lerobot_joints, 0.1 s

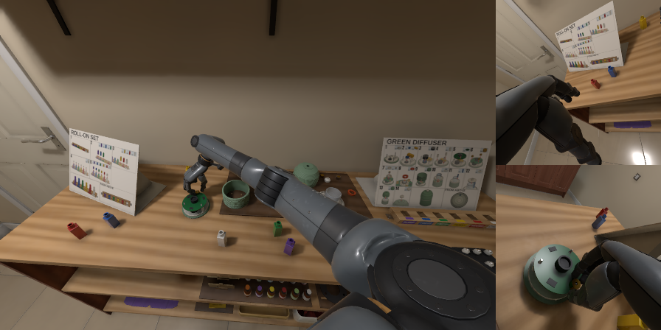R joints 68 17 -39 36 87 -76 -71, 690 -57 61, -1 0 -100, 1 100 0, 19, tips 16 29 124, 25 65 125, 6 64 125, -13 40 66. L joints -6 57 37 135 67 -99 20, 427 428 292, -1 1 -100, -100 0 1, 96, tips 17 13 122, 29 -106 123, 6 -107 125, -18 -107 121. Torso joints 704. Base. Head -25 38. Camera 128 -37 611, 71 -33 -62, -43 -90 0
{"right_j1.pos": 67.7, "right_j2.pos": 17.2, "right_j3.pos": -39.5, "right_j4.pos": 36.1, "right_j5.pos": 87.0, "right_j6.pos": -76.5, "right_j7.pos": -70.7, "right_grip.pos": 20, "right_thumb_x.pos": 16.3, "right_thumb_y.pos": 28.8, "right_thumb_z.pos": 123.8, "right_index_x.pos": 25.1, "right_index_y.pos": 64.9, "right_index_z.pos": 125.0, "right_middle_x.pos": 5.6, "right_middle_y.pos": 64.1, "right_middle_z.pos": 124.6, "right_ring_x.pos": -13.1, "right_ring_y.pos": 40.2, "right_ring_z.pos": 66.3, "left_j1.pos": -5.9, "left_j2.pos": 57.1, "left_j3.pos": 37.0, "left_j4.pos": 134.7, "left_j5.pos": 66.6, "left_j6.pos": -99.3, "left_j7.pos": 19.7, "left_grip.pos": 100, "left_thumb_x.pos": 16.9, "left_thumb_y.pos": 12.7, "left_thumb_z.pos": 121.9, "left_index_x.pos": 29.1, "left_index_y.pos": -106.0, "left_index_z.pos": 123.5, "left_middle_x.pos": 5.6, "left_middle_y.pos": -106.9, "left_middle_z.pos": 124.6, "left_ring_x.pos": -18.0, "left_ring_y.pos": -107.0, "left_ring_z.pos": 121.0, "t1.pos": 704.1, "forward.pos": 0.0, "left.pos": 0.0, "turn_left.pos": 0.0, "pan.pos": -25.2, "tilt.pos": 38.2}

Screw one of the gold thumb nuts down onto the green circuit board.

{"right_j1.pos": 67.7, "right_j2.pos": 17.2, "right_j3.pos": -39.5, "right_j4.pos": 36.3, "right_j5.pos": 87.0, "right_j6.pos": -76.5, "right_j7.pos": -70.5, "right_grip.pos": 20, "right_thumb_x.pos": 16.4, "right_thumb_y.pos": 29.7, "right_thumb_z.pos": 123.8, "right_index_x.pos": 25.2, "right_index_y.pos": 64.9, "right_index_z.pos": 124.5, "right_middle_x.pos": 5.6, "right_middle_y.pos": 64.1, "right_middle_z.pos": 124.5, "right_ring_x.pos": -13.2, "right_ring_y.pos": 40.2, "right_ring_z.pos": 66.4, "left_j1.pos": -5.9, "left_j2.pos": 57.0, "left_j3.pos": 37.0, "left_j4.pos": 134.7, "left_j5.pos": 66.6, "left_j6.pos": -99.3, "left_j7.pos": 19.7, "left_grip.pos": 100, "left_thumb_x.pos": 16.9, "left_thumb_y.pos": 12.7, "left_thumb_z.pos": 121.9, "left_index_x.pos": 29.1, "left_index_y.pos": -106.0, "left_index_z.pos": 123.5, "left_middle_x.pos": 5.6, "left_middle_y.pos": -106.9, "left_middle_z.pos": 124.6, "left_ring_x.pos": -18.0, "left_ring_y.pos": -107.0, "left_ring_z.pos": 121.0, "t1.pos": 704.1, "forward.pos": 0.0, "left.pos": -0.1, "turn_left.pos": 0.0, "pan.pos": -25.1, "tilt.pos": 38.2}
